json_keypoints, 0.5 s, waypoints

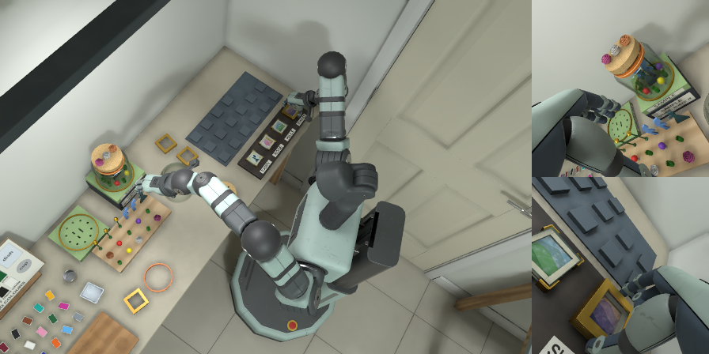R 242 -540 32, 0 0 -100, 95 -31 0, 38, tips 13 4 105, 13 71 105, 5 38 53, -9 36 47. L 561 36 267, 0 0 -100, -100 0 0, 81, tips 13 10 103, 18 -89 104, 3 -89 105, -11 -90 102. Base. Camera 278 449 1526, -1 -41 -91, -95 -28 14
{"right": {"points": [242.8, -539.7, 152.5, 214.8, -530.6, 32.6, 269.8, -548.5, 32.4], "thumb": [12.6, 3.7, 104.8], "index": [13.0, 70.8, 105.3], "middle": [5.3, 37.7, 52.9], "ring": [-8.7, 35.9, 47.2]}, "left": {"points": [561.3, 36.1, 386.7, 510.8, 36.4, 266.8, 611.4, 36.3, 266.6], "thumb": [12.6, 10.3, 103.3], "index": [17.8, -89.0, 104.3], "middle": [3.4, -89.5, 105.3], "ring": [-10.6, -90.1, 102.1]}, "base": [0.0, 0.0, 0.000]}

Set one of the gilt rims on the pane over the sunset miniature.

{"right": {"points": [242.7, -539.7, 152.6, 211.8, -529.5, 32.7, 272.7, -549.4, 32.4], "thumb": [12.6, -1.2, 104.6], "index": [12.7, 75.8, 105.3], "middle": [5.3, 37.7, 52.8], "ring": [-8.6, 35.9, 47.2]}, "left": {"points": [561.6, 36.1, 386.6, 511.0, 36.4, 266.7, 611.6, 36.4, 266.5]}}
